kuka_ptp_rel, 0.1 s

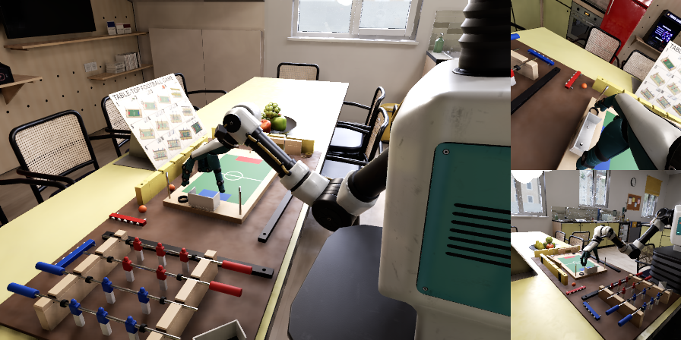R joints 32 16 101 29 -90 4, 574 -263 844, -2 20 -98, 99 12 0, 96, tips 15 -9 124, 24 103 125, 6 104 126, -10 40 66, -22 39 59. Torso joints 266. Base. Camera 76 376 1286, 42 -79 -45, -88 -47 0

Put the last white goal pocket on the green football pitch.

PTP_REL {A1 0.09, A2 -0.61, A3 1.96, A4 -2.99, A5 -2.31, A6 2.57}
GRIP(79.4)
SET_thumb({thumb_x 0.0, thumb_y 6.0, thumb_z 0.0})
SET_index({index_x 0.0, index_y -6.0, index_z 0.0})
SET_middle({middle_x 0.0, middle_y -6.0, middle_z 0.0})
